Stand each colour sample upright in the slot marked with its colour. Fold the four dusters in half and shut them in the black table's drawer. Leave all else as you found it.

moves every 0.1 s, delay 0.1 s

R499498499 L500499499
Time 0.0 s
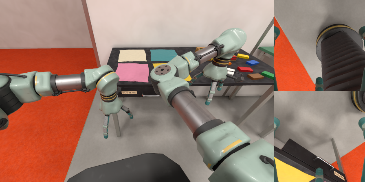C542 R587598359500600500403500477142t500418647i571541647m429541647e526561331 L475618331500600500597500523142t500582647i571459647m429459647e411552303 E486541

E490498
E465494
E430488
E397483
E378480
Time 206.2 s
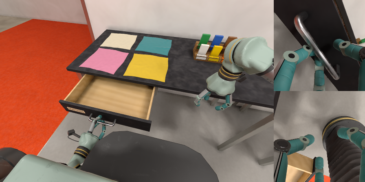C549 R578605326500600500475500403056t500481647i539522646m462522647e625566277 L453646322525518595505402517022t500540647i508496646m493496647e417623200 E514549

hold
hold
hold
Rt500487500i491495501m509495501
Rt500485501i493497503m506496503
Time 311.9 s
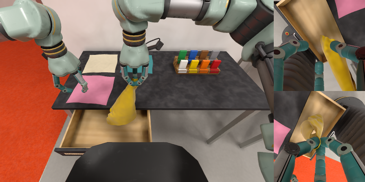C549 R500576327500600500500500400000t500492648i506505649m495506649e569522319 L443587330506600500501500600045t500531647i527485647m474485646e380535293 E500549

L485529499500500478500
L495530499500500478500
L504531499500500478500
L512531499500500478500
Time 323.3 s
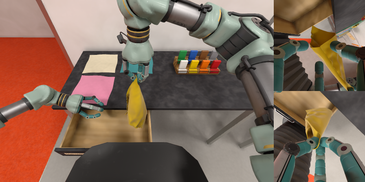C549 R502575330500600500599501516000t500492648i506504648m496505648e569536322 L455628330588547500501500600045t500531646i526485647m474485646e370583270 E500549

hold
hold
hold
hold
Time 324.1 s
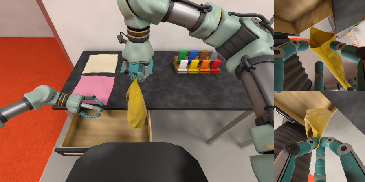C549 R502575330500600500599501516000t500492648i506504648m496505648e569536322 L455628330588547500501500600045t500531646i526485647m474485646e370583270 E500549

hold
L502499498i499500500m500501500
R501499499500502500500 L505499498502499498500t500495500i496502500m504503500
R501499499500506500500 L510499497504498497500e502511496
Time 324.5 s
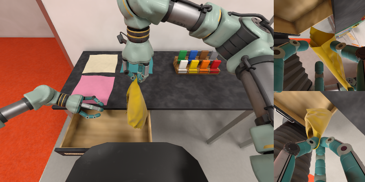C549 R502575330500600500599501516000t500492648i506504648m496505648e569536322 L455628330588547500501500600045t500531646i526485647m474485646e370583270 E500549

R501499499500510500500 L516499497507496494500t500495500i496503500m504502500e503518491
R501499498501514500500 L521499496509495492500t500497499i496503499m504502499e505526486
R502498498501517500500 L525499495511494489500t500492497i489506496m510506496e508532482
R502498499500520500500 L528500495513493488500t500498499i497502499m503502499e512538479
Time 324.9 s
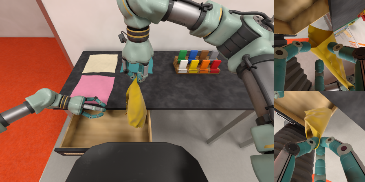C549 R502574330500600500600500508000t500492648i506504648m496505648e570535322 L459628330591542505497494600034t500525646i522487646m478487646e370587268 E500549

R502498499500521500500 L531500495514492487500t500495499i494503498m506503498e516543477
R501499499500522500500 L531500495514492487500t500504502i505497502m495497502e521549475
R501499499500520500500 L528500496512492488500e526551473
R501499499500517500500 L524500496511493490500m495497502e530551473
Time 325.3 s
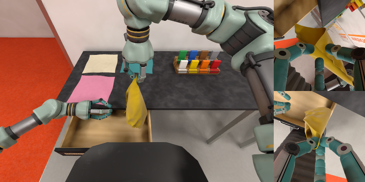C549 R502575330500600500599500485000t500492648i506504648m496505648e570532321 L468628329595527518487480597023t500521645i516491645m484491644e374600260 E500549

R501498499500513500500 L518499497509494492500e530544476
R501499499500510500500 L514499497507496494500e527535481
L509499498e519522489
hold
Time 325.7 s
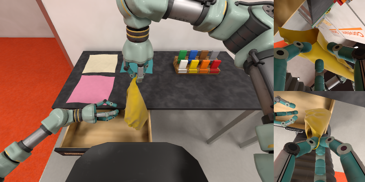C549 R502574330500600500595500468000t500492648i506504648m496505648e570529321 L475628329595515527479471593033t500525646i521488646m479488646e383615252 E500549

R501499499500501500500
hold
hold
hold
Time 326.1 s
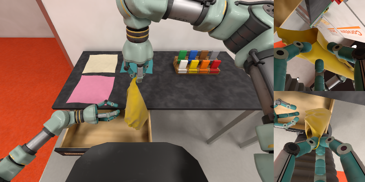C549 R502575330500600500594500466000t500492648i506504648m496505648e570529321 L476628328595513527477470593033t500525647i521488646m479488646e386617250 E500549

hold
hold
hold
hold
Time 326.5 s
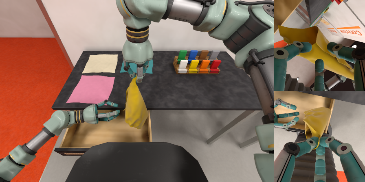C549 R502575330500600500594500466000t500492648i506504648m496505648e570529321 L476628328595513527477470593033t500525647i521488646m479488646e386617250 E500549

hold
hold
hold
hold
hold
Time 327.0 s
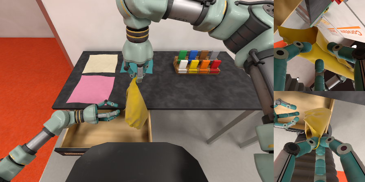C549 R502575330500600500594500466000t500492648i506504648m496505648e570529321 L476628328595513527477470593033t500525647i521488646m479488646e386617251 E500549

hold
hold
hold
hold
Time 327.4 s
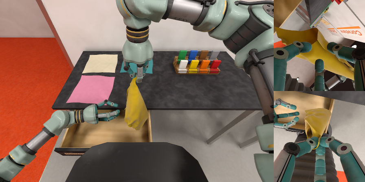C549 R502575330500600500594500466000t500492648i506504648m496505648e570529321 L476628328595513527477470593033t500525647i521488646m479488646e386617251 E500549

L505499500
L509500501e509508503
L515500502e516514503
L519501503500499500500e522519503
L522501504e526520503
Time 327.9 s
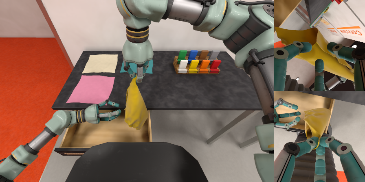C549 R502575330500600500594500466000t500492648i506504648m496505648e570529321 L478628329595513527477470593033t500525647i521488646m479488646e388619251 E500549

L523501504e527520504
L521501504e526518504
L518501503e522514505
L514500502
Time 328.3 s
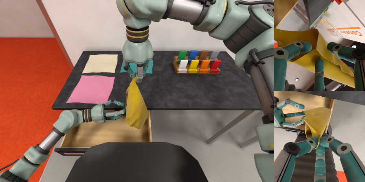C549 R502575330500600500594500466000t500492648i506504648m496505648e570529321 L484629331595513528477471593033t500525647i521488646m479488646e396625252 E500549

L511500502
L507499501
hold
hold
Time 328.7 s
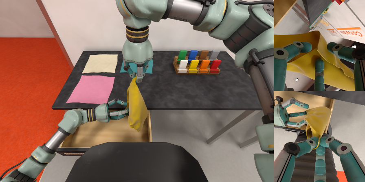C549 R502575330500600500594500466000t500492648i506504648m496505648e570529321 L488630332595513528477471593033t500525647i521488646m479488646e400628253 E500549

hold
hold
hold
hold
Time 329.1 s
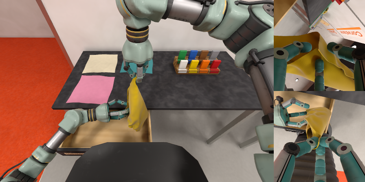C549 R502575330500600500594500466000t500492648i506504648m496505648e570529321 L489630332595513528477471593033t500525647i521488646m479488646e400628253 E500549

hold
Lt500499500
L501499498t500495500i496502500m504502500
hold
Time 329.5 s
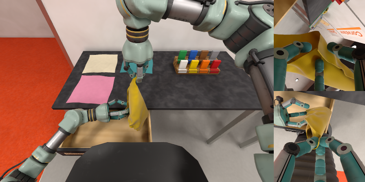C549 R502575330500600500594500466000t500492648i506504648m496505648e570529321 L488630332595513528477471593033t500524647i521488646m479488646e400628253 E500549

Lt500495500m504502500
Lt500495500i496502500m504502500
Lt500495500i496502500m504502500
Lt500495500i496502500m504502500
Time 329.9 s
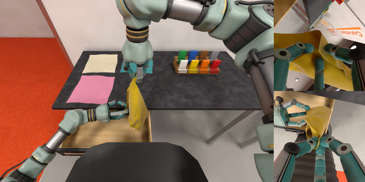C549 R502575330500600500594500466000t500492648i506504648m496505648e570529321 L489630331595513528477471593023t500519647i517490646m483490646e400628253 E500549

Lt500495500i496503500m504503500
Lt500495500i496503500m504503500
Lt500495500i496503500m504503500
Lt500495500i496502500m504502500
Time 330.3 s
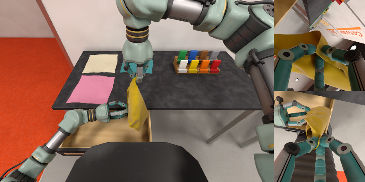C549 R502575330500600500594500466000t500492648i506504648m496505648e570529321 L489630331595513528477471593012t500512647i513493647m487493647e400628253 E500549

Lt500495500i496502500m504502500
Lt500495500i496502500m505502500
Lt500495500i496503500m505503500
Lt500494499i495503499m506504499
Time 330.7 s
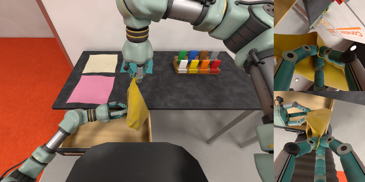C549 R502575330500600500594500466000t500492648i506504648m496505648e570529321 L489630331595513528477471593003t500508647i509494647m491494647e400628253 E500549

Lt500493499i494504499m507504499
Lt500497498i493504498m503502498
Li493505498
Lt500487493i487508492m514509491
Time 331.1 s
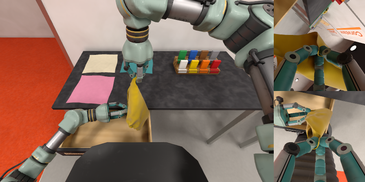C549 R502575330500600500594500466000t500492648i506504648m496505648e570529321 L489630331595513528477471593002t500507649i508495649m492494649e400628253 E500549

Lt500477487i476514482m526515482
Lt500469480i468519470m535520470
Li467520470
hold
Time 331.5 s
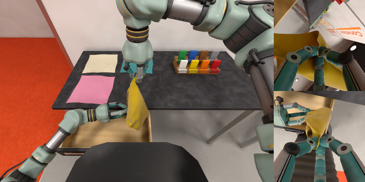C549 R502575330500600500594500466000t500492648i506504648m496505648e570529321 L489630331595513528477471593000t500506648i506495648m492495648e400628253 E500549

Li468520470
hold
hold
hold
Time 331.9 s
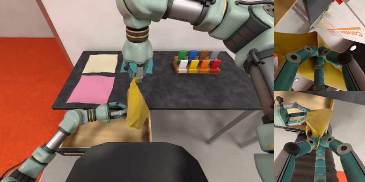C549 R502575330500600500594500466000t500492648i506504648m496505648e570529321 L489630331595513528477471593000t500505648i506495648m492495648e400628253 E500549

hold
hold
hold
hold
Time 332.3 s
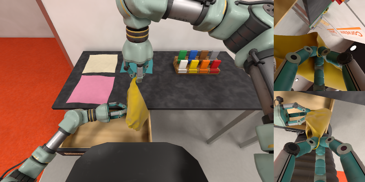C549 R502575330500600500594500466000t500492648i506504648m496505648e570529321 L489630331595513528477471593000t500505648i506494648m492495648e400628253 E500549

hold
hold
hold
hold
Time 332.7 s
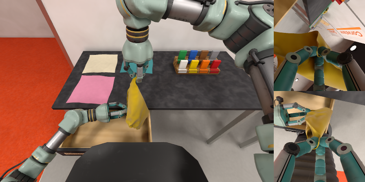C549 R502575330500600500594500466000t500492648i506504648m496505648e570529321 L489630331595513528477471593000t500505648i506494648m492495648e400628253 E500549

hold
hold
hold
hold
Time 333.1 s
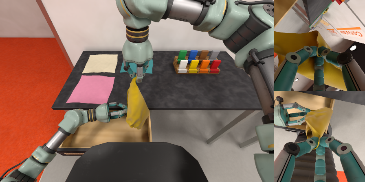C549 R502575330500600500594500466000t500492648i506504648m496505648e570529321 L489630331595513528477471593000t500505648i506494648m492495648e400628253 E500549

hold
hold
hold
hold
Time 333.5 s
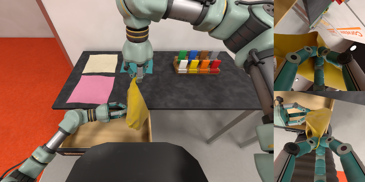C549 R502575330500600500594500466000t500492648i506504648m496505648e570529321 L489630331595513528477471593000t500505648i506494648m492495648e400628253 E500549

hold
R503499499501499501500 L499497498500500502500
R506500499502497503500 L495495498499500506500
R510501499502495505500 L491492498497500510500
R512502499503493506500 L487490498496500514500
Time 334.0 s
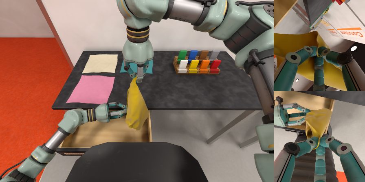C549 R503575330500600501594501467000t500492648i506504648m496505648e571530321 L488629331595515528477471593000t500505648i506494648m492495648e399627253 E500549

R515503499503491507500 L484487498495500517500
R516504499503489508500 L482486497494501520500
R517505499503488509500 L481485498494501521500
R517506499504488510500 L481484498494500522500
